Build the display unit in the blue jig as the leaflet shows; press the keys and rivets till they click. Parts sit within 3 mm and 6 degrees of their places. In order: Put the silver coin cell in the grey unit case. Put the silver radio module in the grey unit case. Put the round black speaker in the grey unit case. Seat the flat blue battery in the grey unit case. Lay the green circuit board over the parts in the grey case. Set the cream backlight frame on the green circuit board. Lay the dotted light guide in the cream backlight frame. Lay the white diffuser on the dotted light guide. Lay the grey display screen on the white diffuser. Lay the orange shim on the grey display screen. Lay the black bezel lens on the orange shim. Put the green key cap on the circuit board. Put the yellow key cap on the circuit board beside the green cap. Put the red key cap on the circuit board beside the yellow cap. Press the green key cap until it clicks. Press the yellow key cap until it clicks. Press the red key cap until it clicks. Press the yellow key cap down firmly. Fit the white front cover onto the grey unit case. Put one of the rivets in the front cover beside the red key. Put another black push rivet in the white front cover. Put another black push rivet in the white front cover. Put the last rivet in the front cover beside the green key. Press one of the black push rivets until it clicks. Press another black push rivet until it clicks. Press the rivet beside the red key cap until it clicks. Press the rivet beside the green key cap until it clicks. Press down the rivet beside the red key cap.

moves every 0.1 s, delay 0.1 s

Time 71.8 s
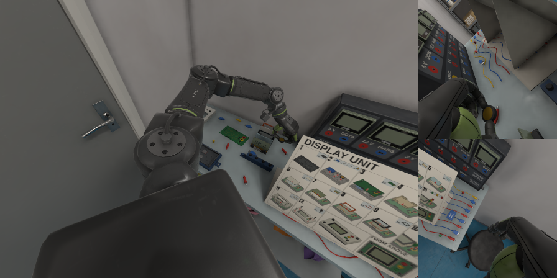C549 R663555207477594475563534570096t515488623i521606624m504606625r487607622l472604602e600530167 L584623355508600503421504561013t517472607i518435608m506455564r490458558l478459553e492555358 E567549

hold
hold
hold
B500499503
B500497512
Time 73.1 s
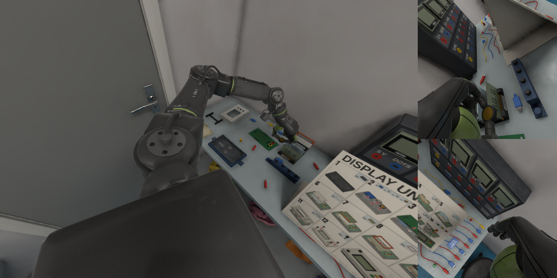C549 R663555207477594475563534570096t515488623i521606624m504606625r487607622l472604602e600530167 L584623355508600503421504561013t517472607i518435608m506455564r490458558l478459553e492555358 E567549

B498482570
B499483565
B499485559
B499488549
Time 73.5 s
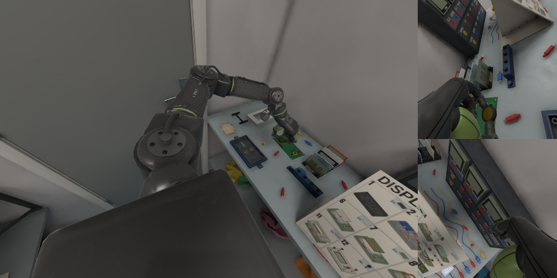C549 R663555207477594475563534570096t515488623i521606624m504606625r487607622l472604602e598530165 L584623355508600503421504561013t517472607i518435608m506455564r490458558l478459553e495555359 E567549

B499491537
B499493525
B500497512
hold
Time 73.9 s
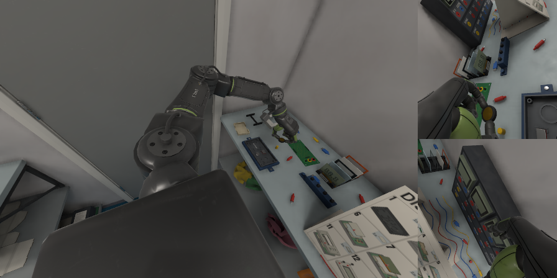C549 R663555207477594475563534570096t515488623i521606624m504606625r487607622l472604602e599530167 L584623355508600503421504561013t517472607i518435608m506455564r490458558l478459553e492555358 E567549

hold
hold
hold
hold
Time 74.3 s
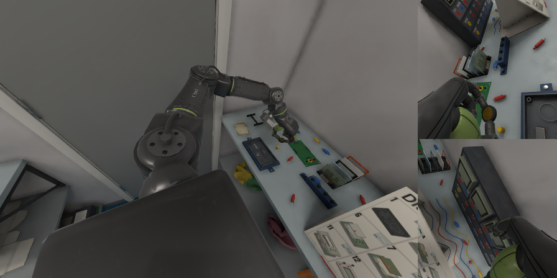C549 R663555207477594475563534570096t515488623i521606624m504606625r487607622l472604602e599530167 L584623355507600503421504561013t517472607i518435608m506455564r490458558l478459553e492555358 E567549

hold
E488500
E462498
E429496
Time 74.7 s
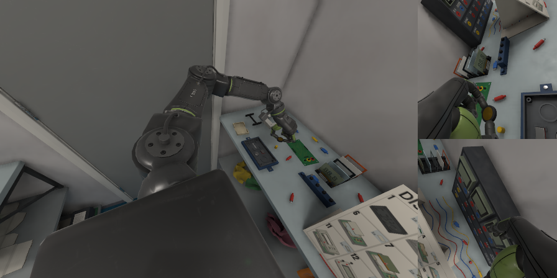C549 R664555216479594474559534573096t515488623i521606624m504606625r487607622l472604602e603530172 L577623359507600504418504557013t517472607i518435608m506455564r490458558l478459553e485555357 E564549

E404495
E395495
E406496
E435497
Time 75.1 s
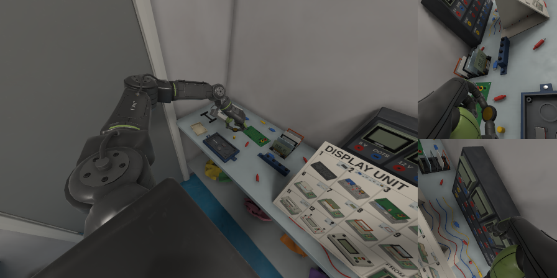C548 R657555276490594468529534590096t515488623i521606624m504606625r487607622l472604602e615531213 L524624378506600506403504523013t517472607i518435608m506455564r490458558l478459553e439555343 E543548

hold
hold
hold
hold
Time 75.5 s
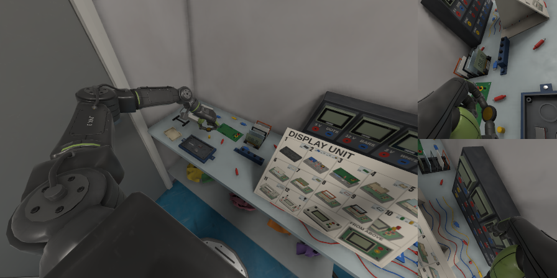C547 R646556302495594466513534593096t515488623i521606624m504606625r487607622l472604602e616531233 L498624380504600507400504506013t517472607i518435608m506455564r490458558l478459553e420556331 E533547

hold
hold
L497502490500496500500
L494507480500492500500
L490511471501487500500
